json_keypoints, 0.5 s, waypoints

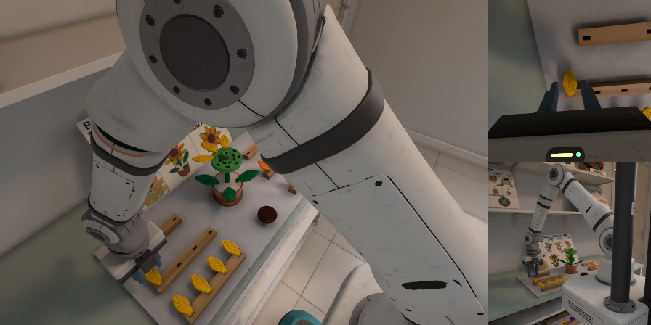R 522 175 66, 1 0 -100, 2 -100 0, 37. Base. Camera 218 222 644, 43 -55 -71, -78 -63 2
{"arm": {"points": [521.2, 175.5, 185.7, 521.4, 203.2, 65.6, 522.8, 146.7, 65.9]}, "base": [0.0, 0.0, 0.000]}

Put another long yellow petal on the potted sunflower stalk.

{"arm": {"points": [519.7, 175.8, 162.7, 520.0, 203.9, 42.7, 521.3, 147.4, 42.8]}}
